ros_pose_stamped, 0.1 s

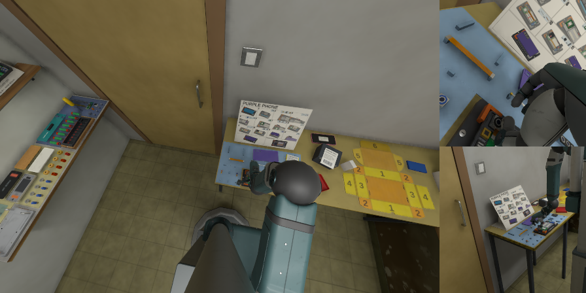R 74 493 29, 2 6 -100, 3 100 6, 9, tips 18 30 106, 18 64 108, 7 44 73. Base. Head 100 66. Camera -71 232 908, -7 40 -91, 98 18 0
pose: {position: {x: 0.0742, y: 0.4930, z: 0.0289}, orientation: {x: 0.018, y: 0.999, z: 0.032, w: 0.010}}
gripper: {position: 0.0091}
thumb: {thumb_x: 0.0180, thumb_y: 0.0296, thumb_z: 0.1063}
index: {index_x: 0.0177, index_y: 0.0640, index_z: 0.1081}
middle: {middle_x: 0.0067, middle_y: 0.0435, middle_z: 0.0725}
base: {forward: 0.0000, left: 0.0000, turn_left: 0.000}
head: {pan: 1.752, tilt: 1.151}

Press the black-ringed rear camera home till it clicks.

pose: {position: {x: 0.0746, y: 0.4941, z: 0.0293}, orientation: {x: 0.017, y: 0.999, z: 0.033, w: 0.010}}
gripper: {position: 0.0094}
thumb: {thumb_x: 0.0179, thumb_y: 0.0287, thumb_z: 0.1069}
index: {index_x: 0.0172, index_y: 0.0638, index_z: 0.1081}
middle: {middle_x: 0.0067, middle_y: 0.0435, middle_z: 0.0734}
base: {forward: -0.0002, left: 0.0000, turn_left: 0.000}
head: {pan: 1.749, tilt: 1.150}
